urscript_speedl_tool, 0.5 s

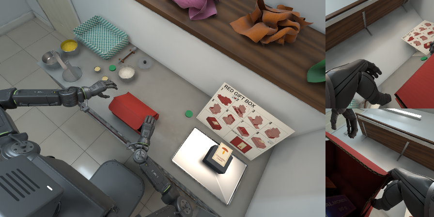R -12 835 294, 16 61 77, 17 -79 59, 35, tips 11 16 105, 18 65 105, 3 63 105, -11 58 102, -23 60 92. L -208 748 418, 49 83 25, -65 54 -54, 52, tips 13 -7 104, 18 -72 105, 3 -71 106, -10 -72 102, -23 -73 92. Base. Camera 967, 8 91 41, 100 -8 0

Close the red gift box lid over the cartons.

speedl(in_tool([0.000, 0.000, 0.000, 0.00, 0.00, 0.00]), a=5) # right
rq_move(142) # right
set_thumb([0.000, 0.000, 0.000]) # right
set_index([0.000, 0.000, 0.000]) # right
set_middle([0.000, 0.000, 0.000]) # right
set_ring([0.000, 0.000, 0.000]) # right
set_little([0.000, 0.000, 0.000]) # right
speedl(in_tool([0.189, -0.010, 0.040, -0.35, 0.09, 0.33]), a=5) # left
rq_move(91) # left
set_thumb([0.000, 0.000, 0.000]) # left
set_index([0.000, 0.000, 0.000]) # left
set_middle([0.000, 0.000, 0.000]) # left
set_ring([0.000, 0.000, 0.000]) # left
set_little([0.000, 0.000, 0.000]) # left
set_base([0.000, 0.000, 0.000])
